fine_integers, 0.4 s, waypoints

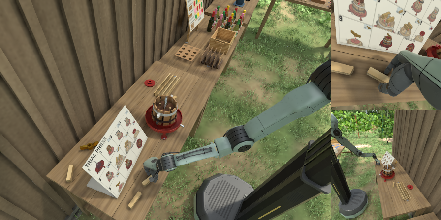R 544 416 31, -18 12 -98, 94 -26 -21, 22, tips 19 27 148, 20 85 150, 8 52 90, -13 49 79. Base. Camera 288 809 1158, 32 -57 -75, -82 -57 8
54354,41645,3109,-23374,-17673,1017,2216,1922,2738,14848,1986,8493,15018,752,5233,8972,-1343,4870,7949,0,0,0

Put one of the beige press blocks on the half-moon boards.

54327,41585,3059,-23380,-17668,997,1510,1922,3238,14848,1986,7893,15018,741,5237,8890,-1345,4879,7883,6,0,-1
